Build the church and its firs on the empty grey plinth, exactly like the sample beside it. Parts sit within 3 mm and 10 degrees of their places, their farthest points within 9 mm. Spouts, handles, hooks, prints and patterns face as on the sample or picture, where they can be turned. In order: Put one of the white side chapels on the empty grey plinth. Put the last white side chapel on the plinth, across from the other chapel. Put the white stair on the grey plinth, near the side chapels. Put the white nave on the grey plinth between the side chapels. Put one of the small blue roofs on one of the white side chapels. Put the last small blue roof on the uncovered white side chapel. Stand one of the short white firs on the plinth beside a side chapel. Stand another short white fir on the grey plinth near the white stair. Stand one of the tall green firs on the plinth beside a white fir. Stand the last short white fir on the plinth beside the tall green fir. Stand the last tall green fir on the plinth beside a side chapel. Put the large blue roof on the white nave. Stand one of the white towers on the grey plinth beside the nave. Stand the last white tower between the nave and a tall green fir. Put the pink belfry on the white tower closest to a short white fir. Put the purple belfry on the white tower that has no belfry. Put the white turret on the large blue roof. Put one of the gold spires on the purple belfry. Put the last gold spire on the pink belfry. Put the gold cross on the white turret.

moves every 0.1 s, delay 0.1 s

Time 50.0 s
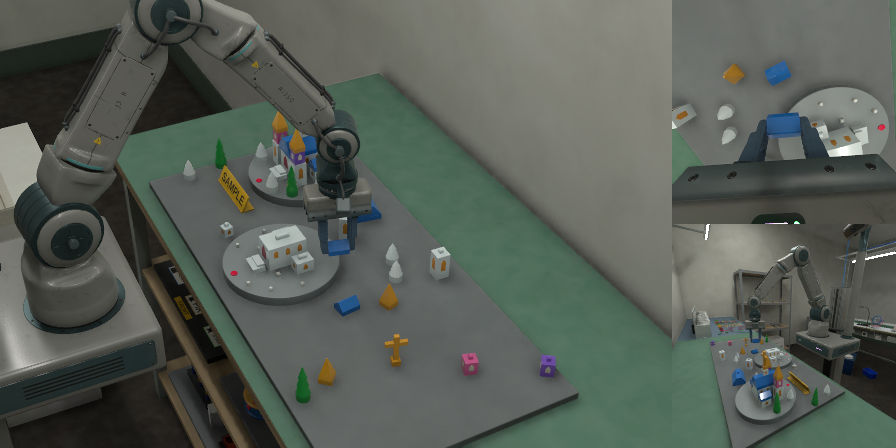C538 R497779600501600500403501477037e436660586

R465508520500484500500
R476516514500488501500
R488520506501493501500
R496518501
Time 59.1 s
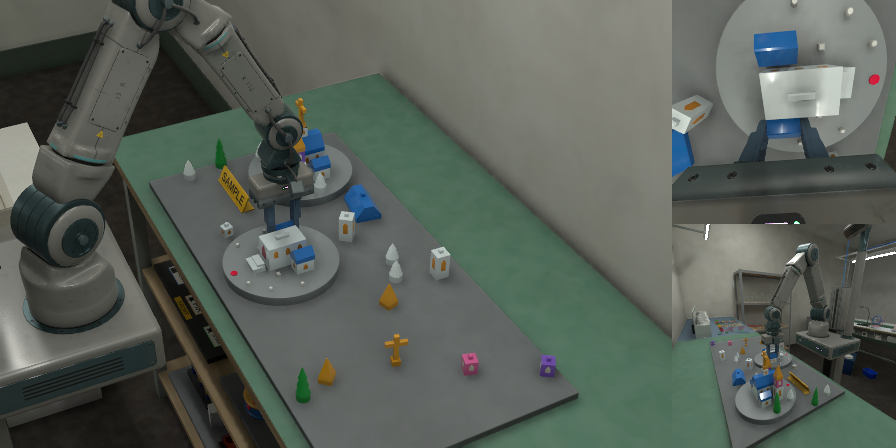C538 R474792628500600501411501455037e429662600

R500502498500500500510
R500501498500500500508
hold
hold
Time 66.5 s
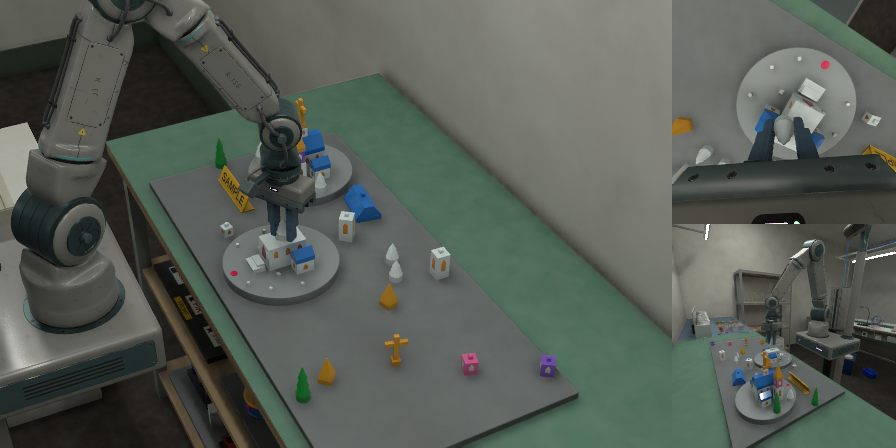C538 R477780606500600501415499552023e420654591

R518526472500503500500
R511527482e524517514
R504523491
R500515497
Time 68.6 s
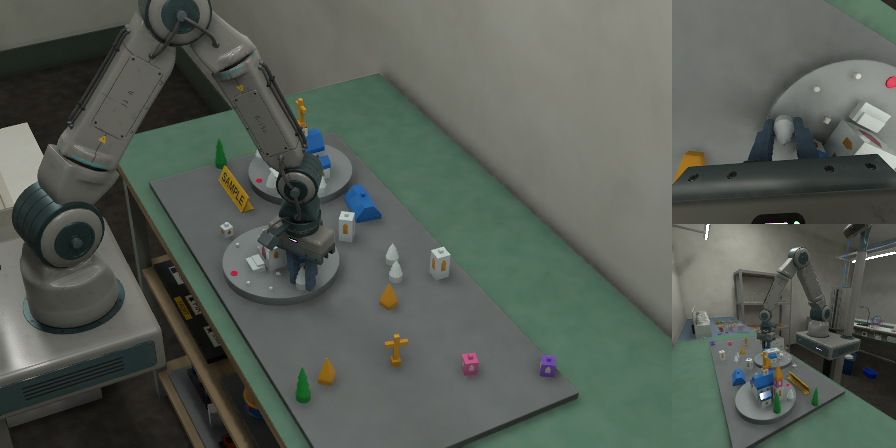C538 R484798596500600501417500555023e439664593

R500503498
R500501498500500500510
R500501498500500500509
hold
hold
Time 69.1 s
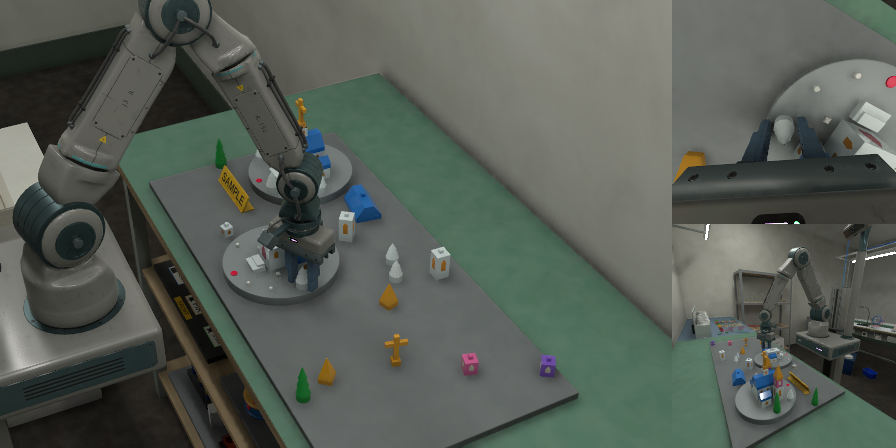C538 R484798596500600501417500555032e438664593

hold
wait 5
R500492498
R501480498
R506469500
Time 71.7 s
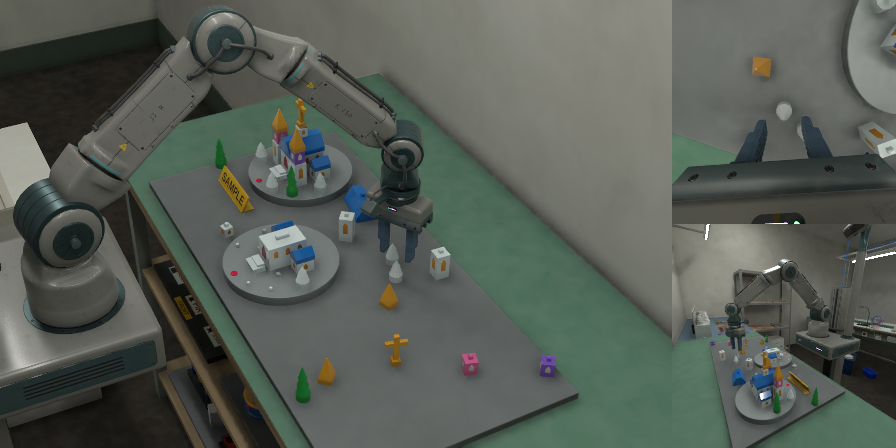C538 R527789606500600501417500555042e454680599

R500518498
R499525498
R499528498
R499524498
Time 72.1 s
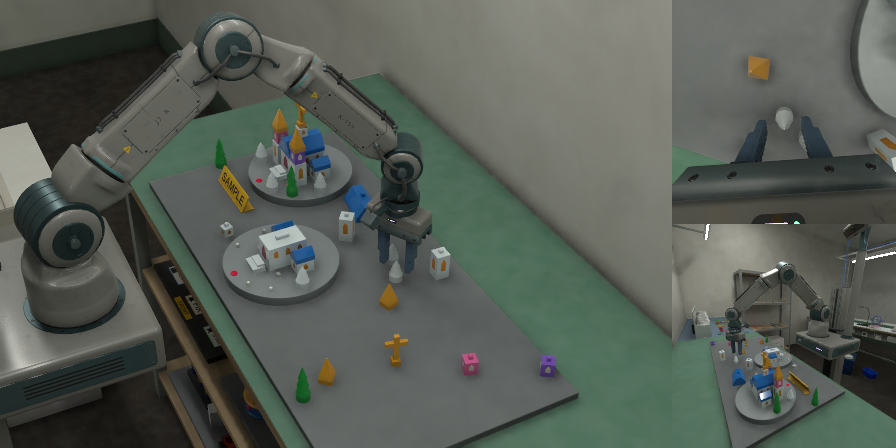C538 R527796606500600501417500555042e457683600

R500518499
R499509499
hold
hold
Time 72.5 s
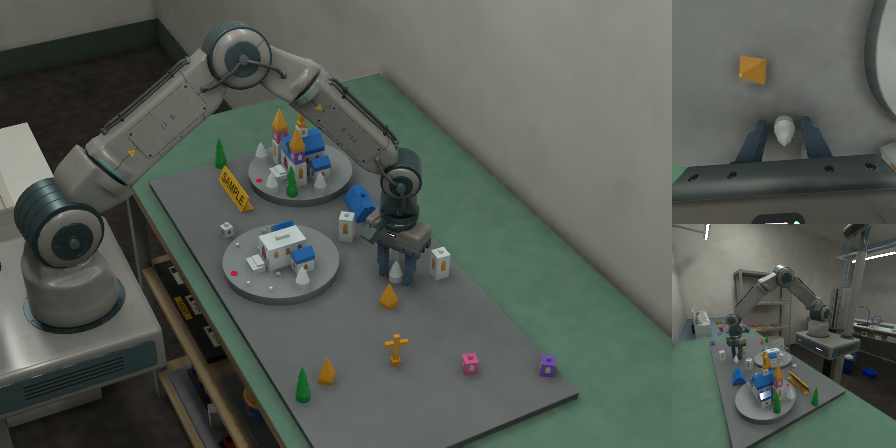C538 R527803606500600501417500556042e459687600

hold
R500500499500500500460
R500500499500500500460
R499501498500500500467
R499501498
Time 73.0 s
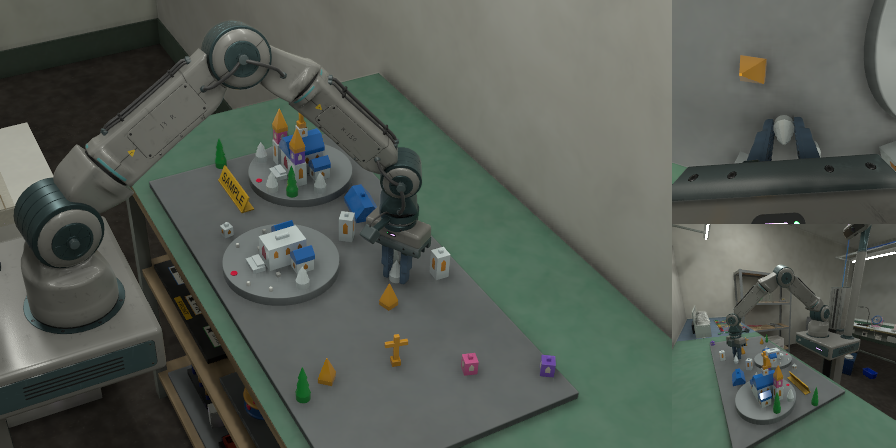C538 R527803606500600501417500556024e459687600

R499499498
R499491498
R498481499
R490470501e481484509
R481462503e473477509
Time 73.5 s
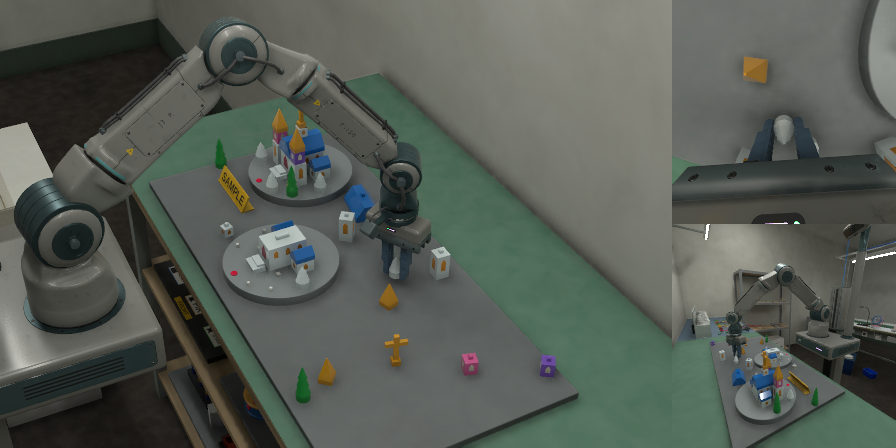C538 R527798606500600501417500555023e458685600

R469464507e467472508
R459472509e464472507
R453481510e463474507
R450487510e463478507
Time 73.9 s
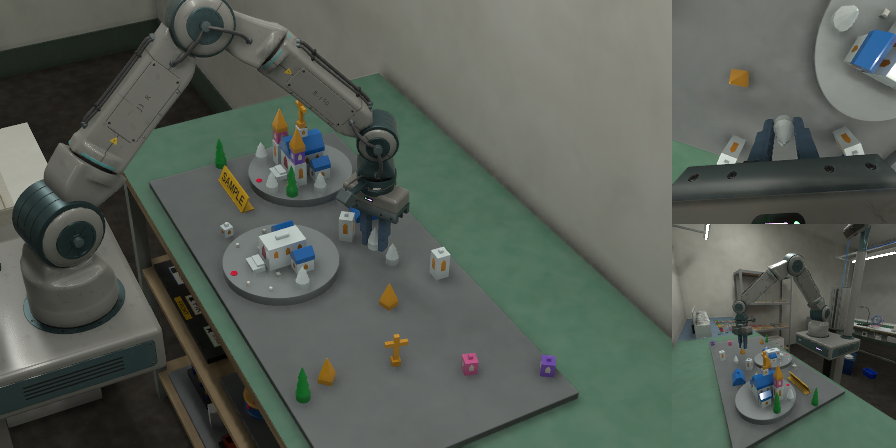C538 R514784609501600501417500555023e444672600

R449491511e464481506
R448494511e465484505
R448497511
R448499512
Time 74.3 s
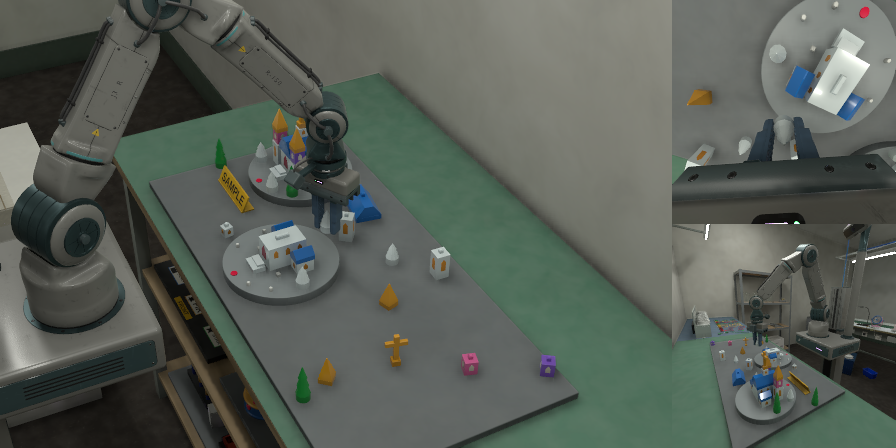C538 R492779614501600501417500555023e428661599

R448501512
R448503511
R450509510
R453516510
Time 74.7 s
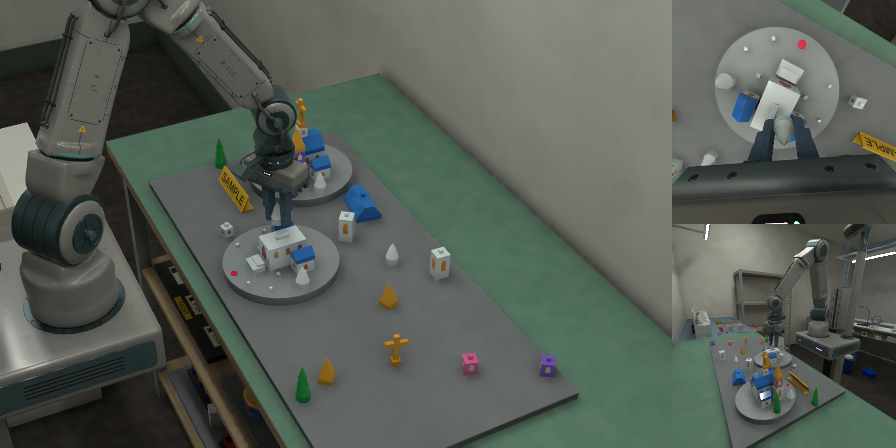C538 R470780620500600500417500555023e415655596

R463523508
R474528505
R487526502
R495520500501500500500
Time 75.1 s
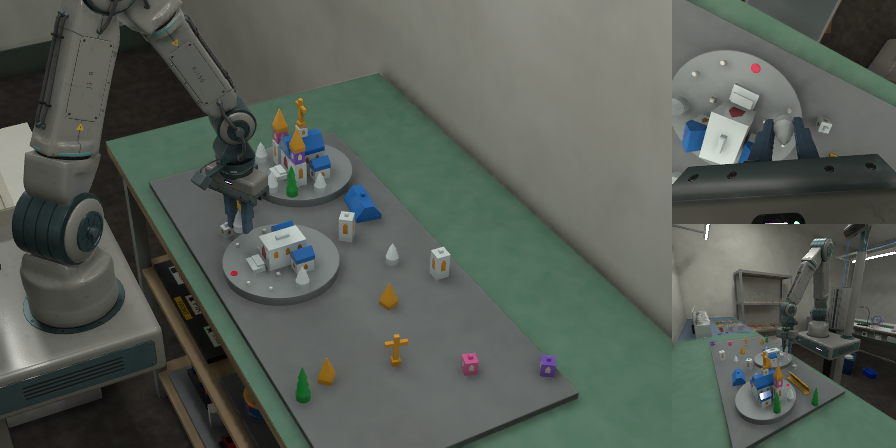C538 R454789624500600500417500555023e412655600

R499510499
R500504498
hold
hold
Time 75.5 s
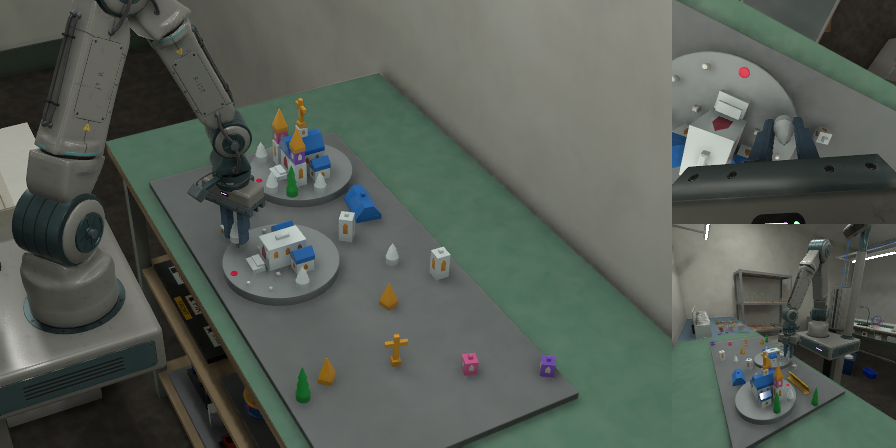C538 R452794624500600501417500555023e415657602

R500503499
R500506499
R500508499
R500508498
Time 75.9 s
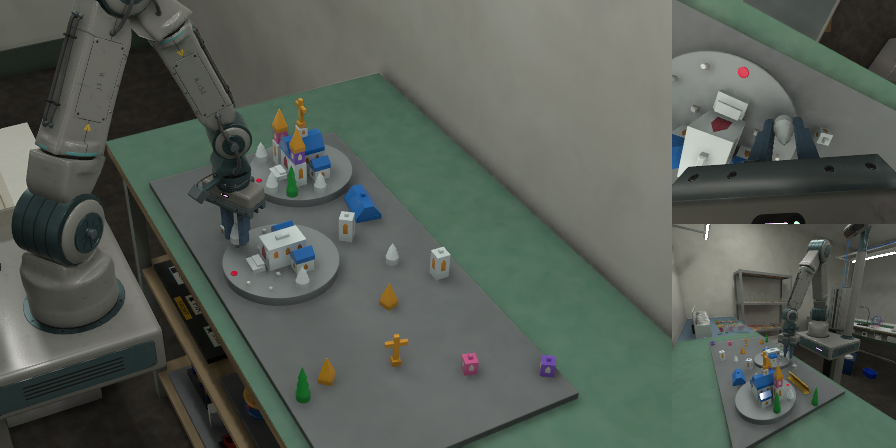C538 R453795624500600501417500555023e416658603

R500508498
R500508498
R500509498
R499510498
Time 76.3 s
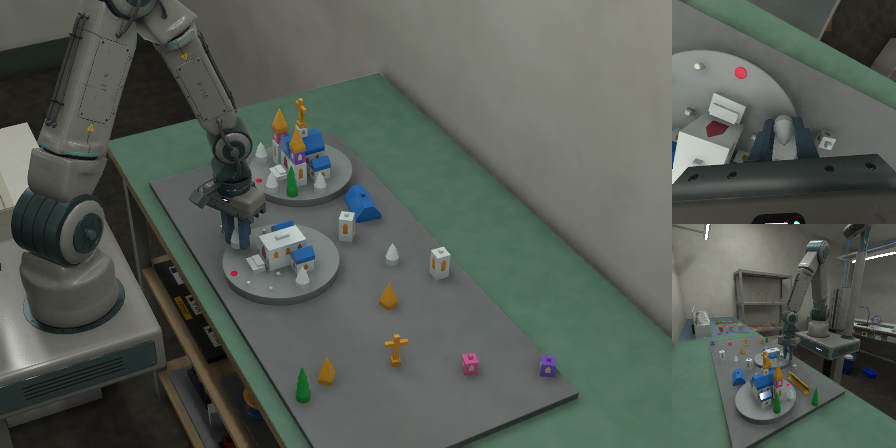C538 R453797624500600501417500555023e418659604

R499509498e500510517
hold
hold
hold
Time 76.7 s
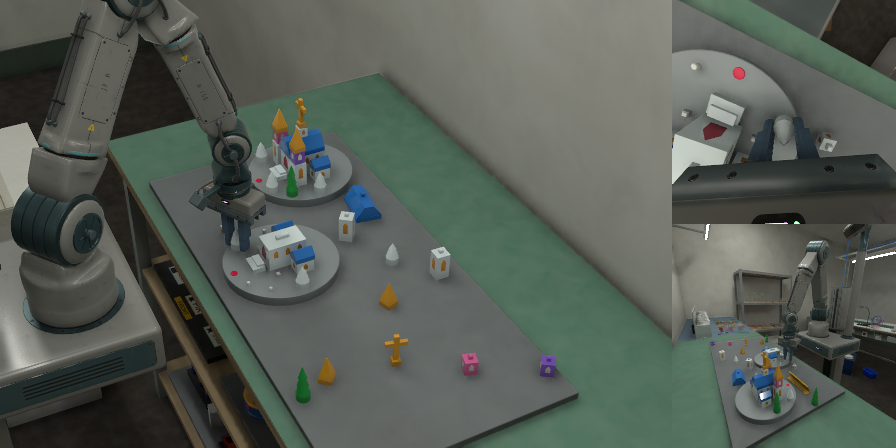C538 R453798625500600501417499556023e418660605

R500504498
R500502498500500500510
R500501498500500500509
hold
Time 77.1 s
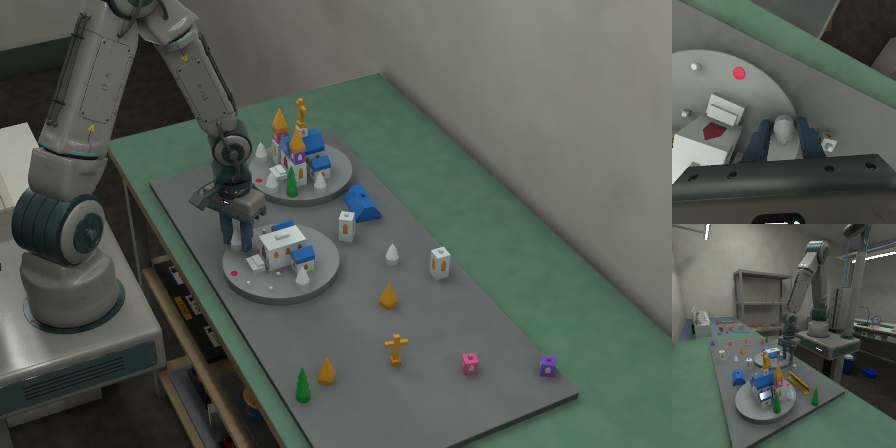C538 R453798625500600501417499556033e418660605

R499501498
hold
hold
hold
R500491498
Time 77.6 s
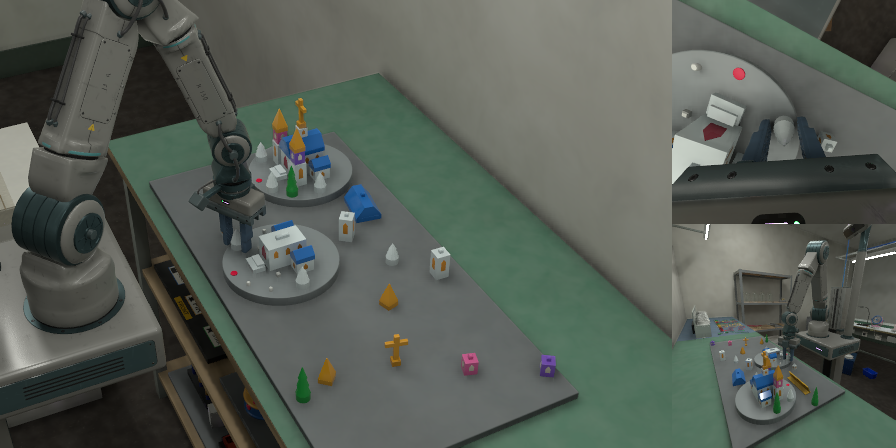C538 R452798624500600501417500556032e418660605

R500481499
R498471505
R496466514
R494468527
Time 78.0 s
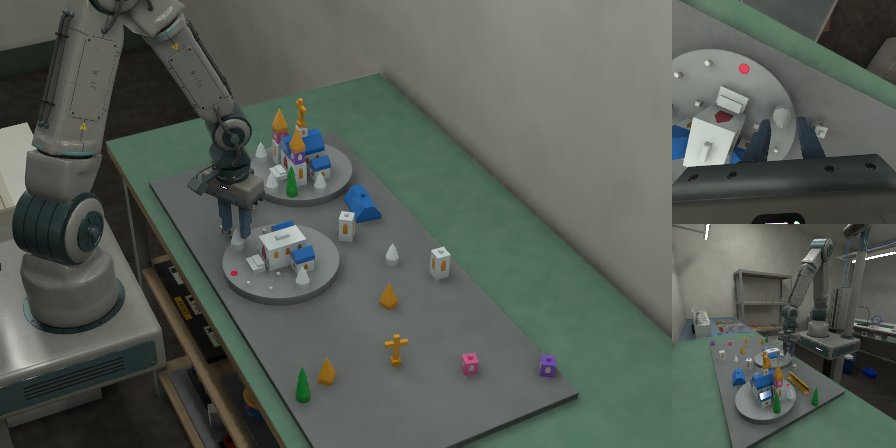C538 R452789626500600501417499556032e412656602

R492474538500500500510
R491481546
R490487549
R490492550
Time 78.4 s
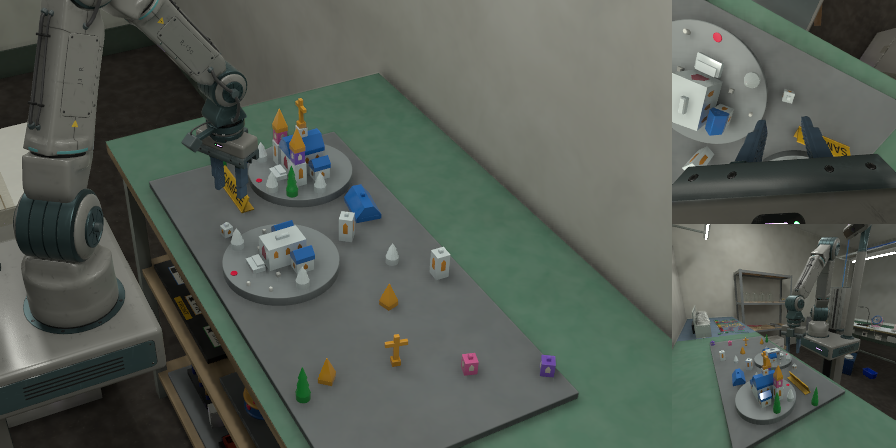C538 R449778644500600501417500556042e403654601

R490495551
R489496551e492522538
R489496551
R489496551
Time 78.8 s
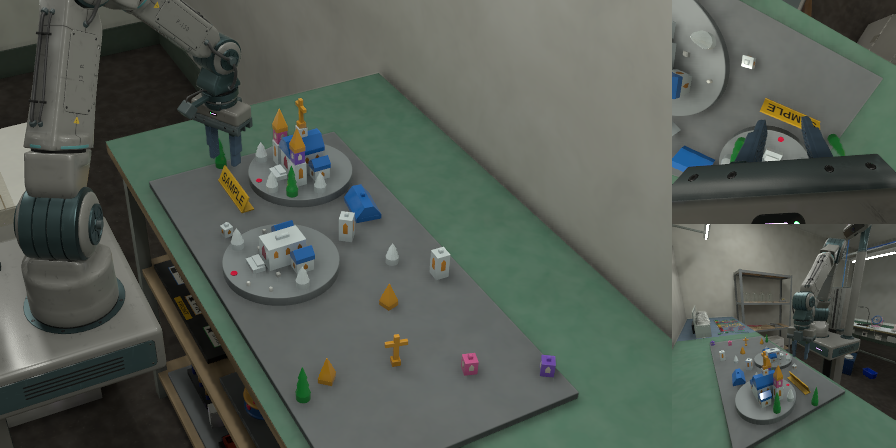C538 R444775666500600501417500556042e399659611

R490497551
R490499550
R490503548
R492510539
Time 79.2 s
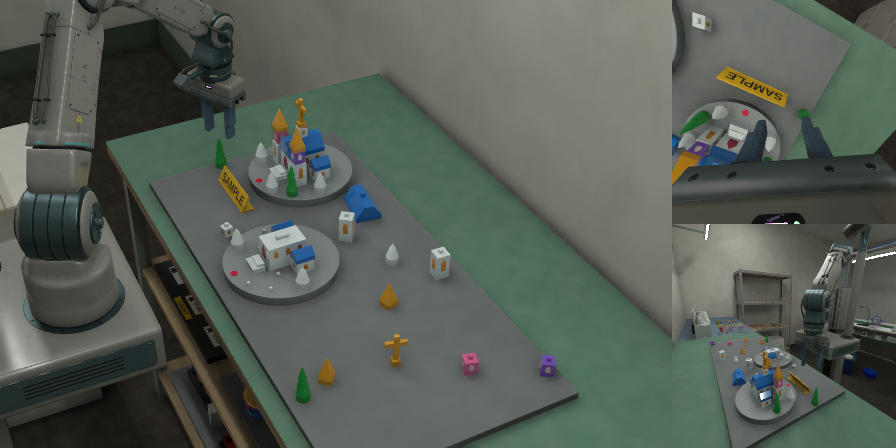C538 R440774689500600500417499556042e397667622

R495516527
R497518513
R499517503e501522519
R500510498
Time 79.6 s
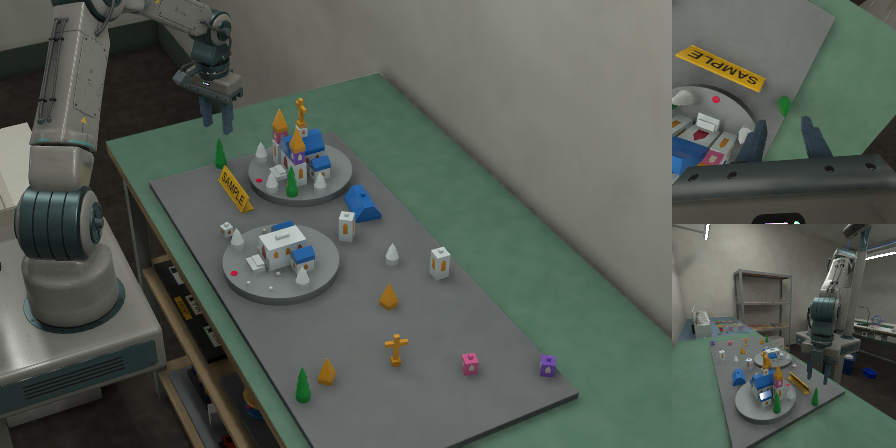C538 R438780700500600501417499556042e397675631

hold
R499500498
hold
R499501499
R499508499
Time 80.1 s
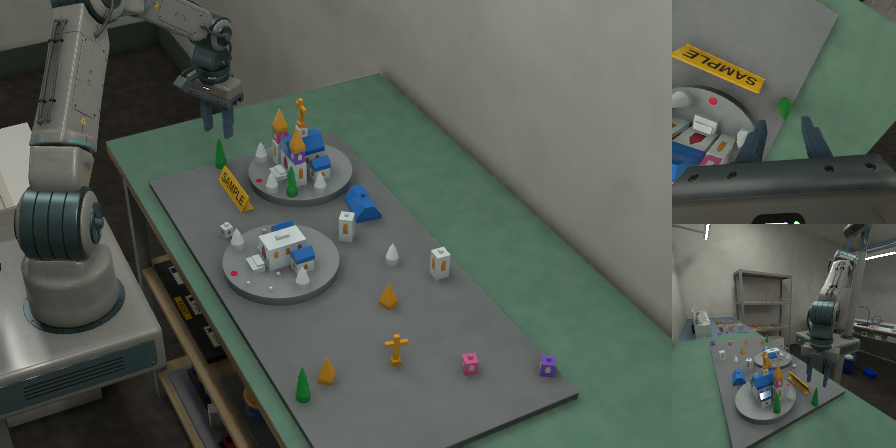C538 R438782699500600501417499556042e397677632

R499516498
R500524498
R500529499
R500532499
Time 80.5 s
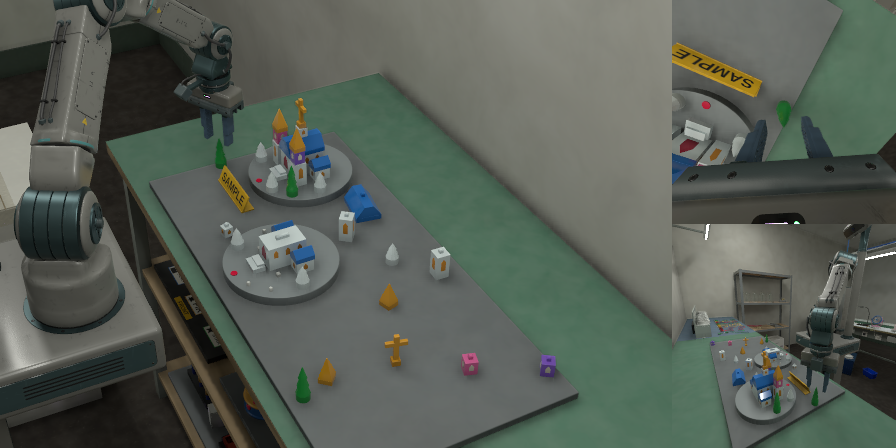C538 R438788700500600501417499556042e397680635

R500530498
R500523498
R500515498
R499508498
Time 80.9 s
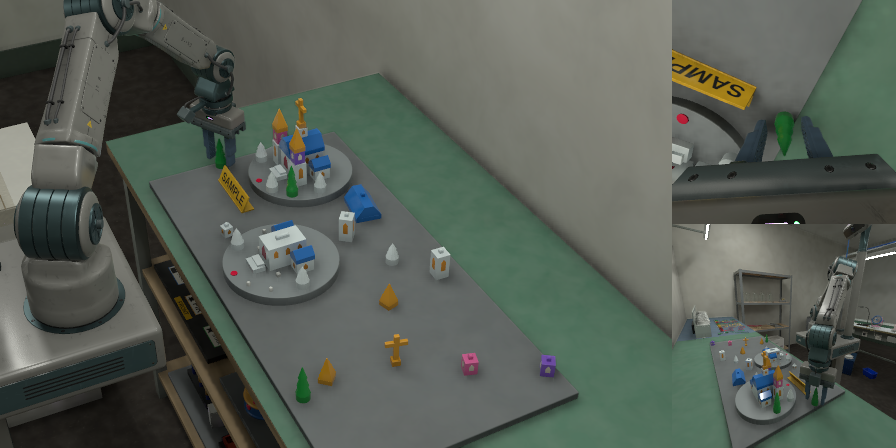C538 R438801700500600501417499556042e400686639

hold
hold
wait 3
R500499499
hold
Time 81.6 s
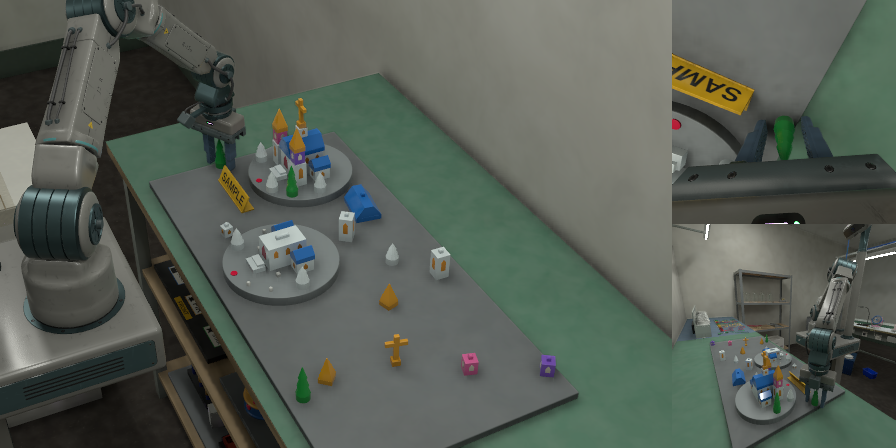C538 R438803700500600501417499556042e400687640

hold
hold
R499500498500500500460
R499500498500500500460
R500500498500500500470
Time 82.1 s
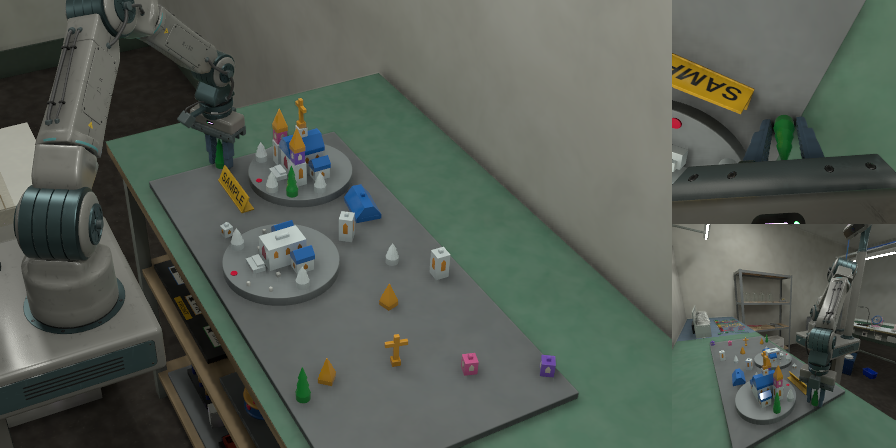C538 R438802700500600501417499556024e400687640

hold
R500495498
R499486498
R501477493500501500500
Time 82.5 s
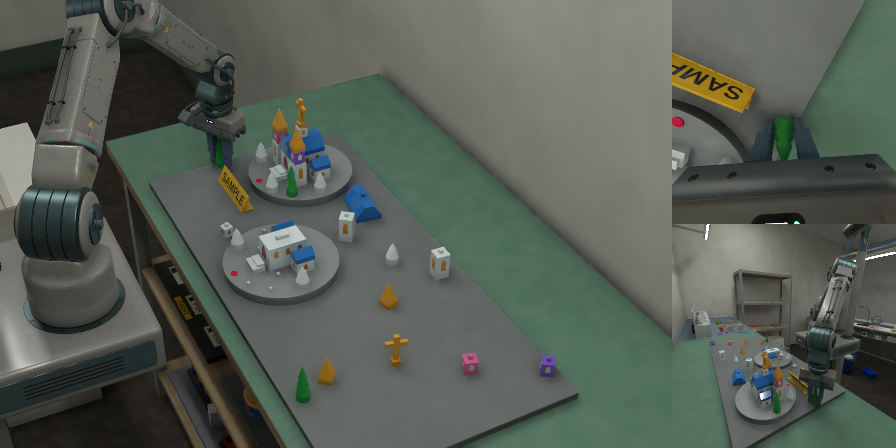C538 R438801700500600501417499556024e400686639

R504471483500503500500
R507472470500505500500e497484488
R511477459500506500500
R513484452500506500500
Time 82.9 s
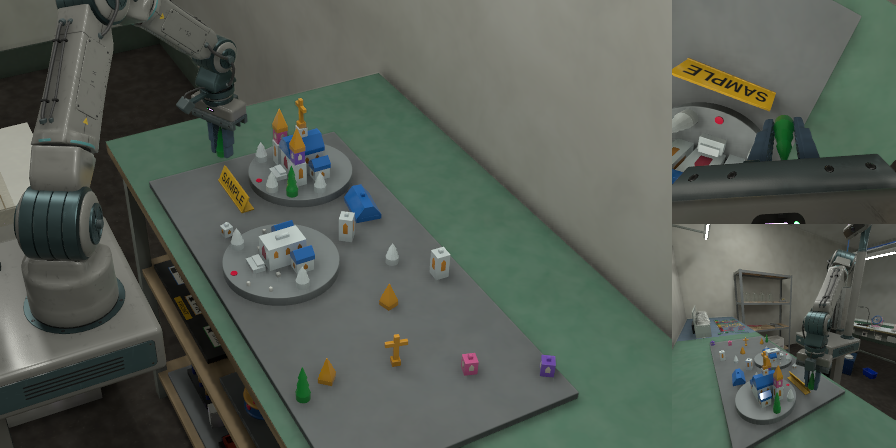C538 R440790691500600501420499560023e399678633

R515489449500507500500
R514492448500507500500
R514494448500506500500
R515495447499506500500
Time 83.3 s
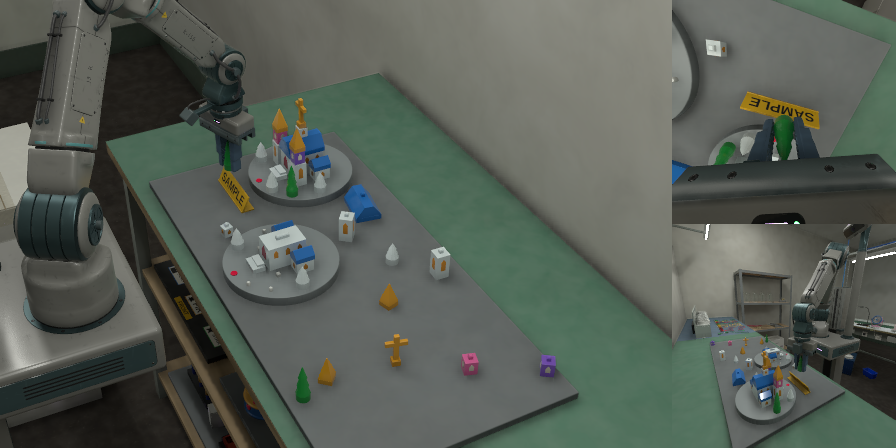C538 R447785670500600501426499567023e401667621

R515495447499507500500e506492488
R514495448500507500500e505493488
R514495448500507500500
R515495448500507500500
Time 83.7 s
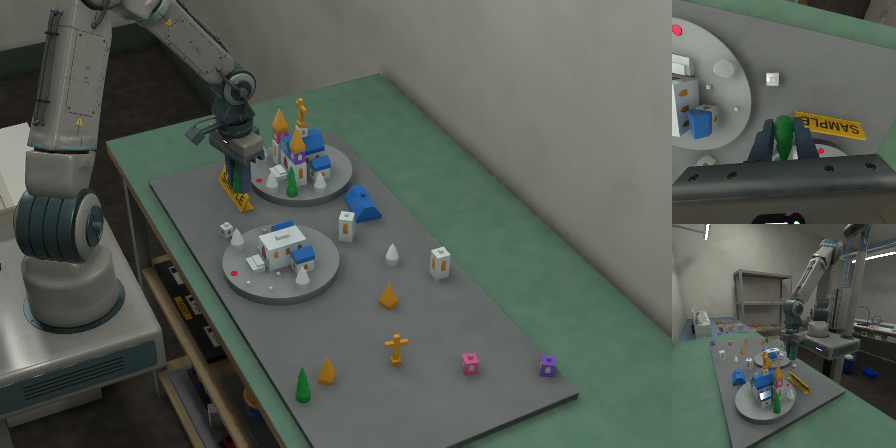C538 R453783648500600501433499574023e404660611

R515495448500506500500
R515496448500506500500
R514496448499507500500
R514497448499507500500
